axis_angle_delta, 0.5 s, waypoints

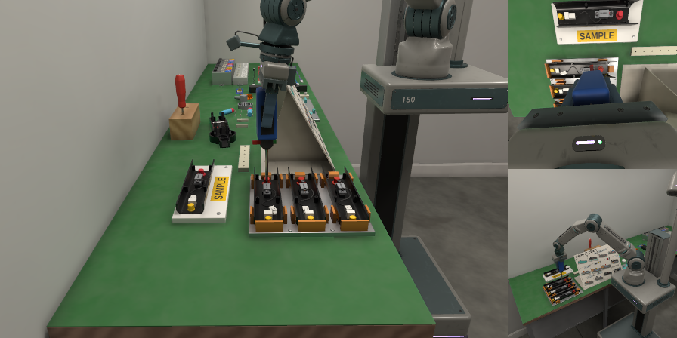R 431 -461 188, 1 -15 -99, -100 -6 0, 42. Base. Camera 1287 -482 446, -91 -1 -40, 0 100 -1

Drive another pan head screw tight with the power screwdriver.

position: 0.0 0.0 -0.7; rotation: 0.95 0.02 0.31 0.5; gripper: 3.2
base: 0.0 0.0 0.0
